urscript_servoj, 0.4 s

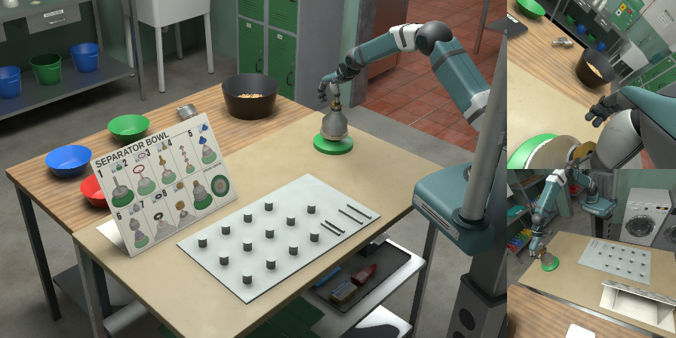R joints -6 49 76 19 0, 758 88 172, -1 0 -100, 99 10 -1, 62, tips 15 4 124, 24 81 126, 6 81 125. Torso joints 755. Base. Camera -883 1121 1158, 76 -34 -55, -41 -91 0
servoj([-0.1027, 0.8550, 1.3244, 0.3266, 0.0025])
rq_move(92)
set_thumb([0.015, 0.004, 0.124])
set_index([0.024, 0.081, 0.126])
set_middle([0.006, 0.081, 0.125])
set_torso([0.755])
set_base([0.000, 0.000, 0.0000])

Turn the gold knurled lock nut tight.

servoj([-0.0941, 0.9285, 1.1856, 0.3859, -0.0036])
rq_move(137)
set_thumb([0.015, 0.022, 0.124])
set_base([0.000, 0.000, 0.0009])
